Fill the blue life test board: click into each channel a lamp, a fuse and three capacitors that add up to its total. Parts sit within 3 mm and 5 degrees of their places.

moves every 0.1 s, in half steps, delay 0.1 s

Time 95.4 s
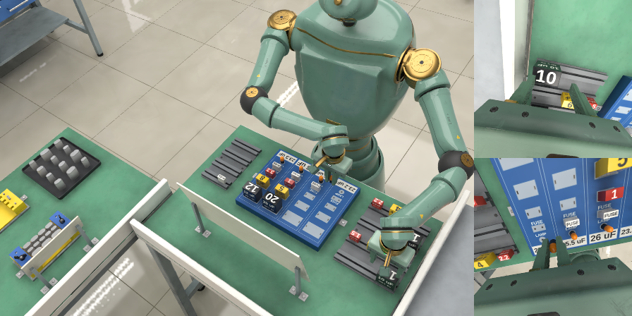C550 R542816476500600503422498562014e486758519 L570818399501600502421499562068e620769449

R513538495499502498500e517528502 L499498498
R500518500
R500504500
hold
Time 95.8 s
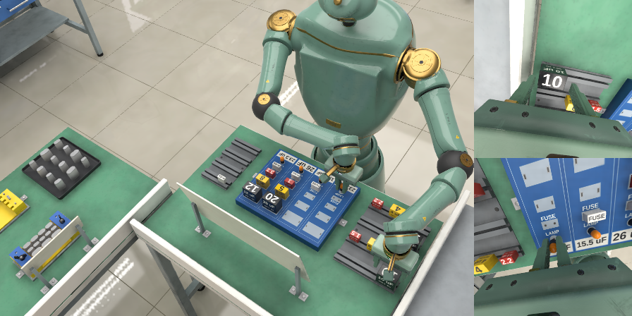C550 R548824474501600502422499563014e492763519 L571818397501600501421500562068e620769449

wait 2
R498500501
R496500502 L498500501
hold
L498498501
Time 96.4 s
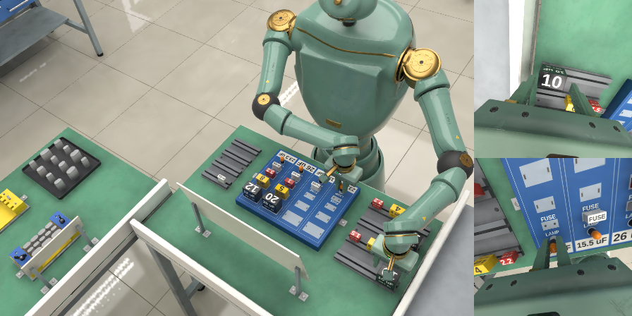C550 R547824474501600502422499563014e492764519 L571818397501600501421500561068e619769449

hold
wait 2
R502502504 L503502501
R503504505 L504508500
R502506504 L504510500
